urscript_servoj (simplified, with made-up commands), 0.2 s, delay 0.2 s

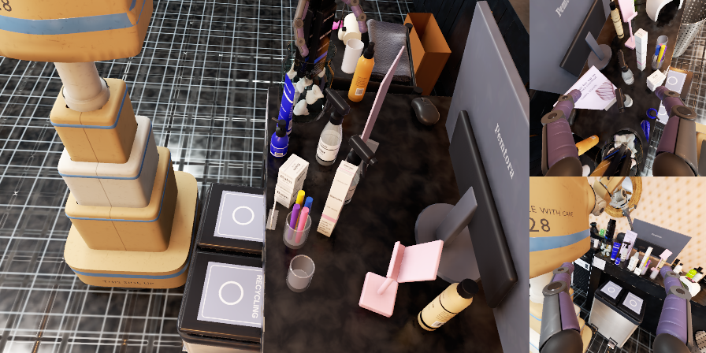R joints 60 45 -46 99 -58 54 129, 328 -97 1250, -34 94 -7, 91 35 24, 126, tips 0 -74 146, 0 74 147. L joints 156 17 67 129 72 7 -149, 176 642 1262, 56 41 -72, 35 -91 -23, 112, tips 0 65 146, 0 -64 147. Torso joints 616. Camera 892 490 1760, -59 3 -81, -2 100 6
right: servoj([1.0472, 0.7914, -0.8057, 1.7267, -1.0127, 0.9464, 2.2464])
right: rq_move(0)
right: set_thumb([0.000, -0.074, 0.146])
right: set_index([0.000, 0.074, 0.147])
left: servoj([2.7233, 0.2912, 1.1665, 2.2581, 1.2601, 0.1299, -2.6005])
left: rq_move(28)
left: set_thumb([0.000, 0.065, 0.146])
left: set_index([0.000, -0.064, 0.147])
set_torso([0.616])

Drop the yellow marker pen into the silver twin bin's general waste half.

right: servoj([1.0465, 0.7917, -0.8046, 1.7284, -1.0124, 0.9462, 2.2472])
left: servoj([2.4058, 0.1833, 1.4177, 2.3081, 1.1634, -0.3351, -2.6131])
left: rq_move(77)
left: set_thumb([0.000, 0.055, 0.147])
left: set_index([0.000, -0.048, 0.147])
